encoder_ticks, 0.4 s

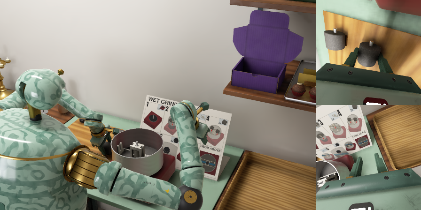R joints 58 63 -17 118 107 -123 -103, 529 -383 289, 57 -1 -82, -3 -100 0, 36. L joints 107 24 -123 102 -136 70 -10, 549 125 43, 38 5 -93, -91 -14 -38, 54. Torso joints 253. Base. Camera -576 -970 1133, 71 50 -49, 57 -82 -2
2712,2763,1849,3392,3266,643,881,36,3269,2325,647,3212,497,2840,1931,54,253,0,0,2048

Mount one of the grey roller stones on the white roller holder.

2711,2764,1850,3393,3266,644,881,36,3295,2330,656,3227,518,2856,1915,44,253,0,0,2048
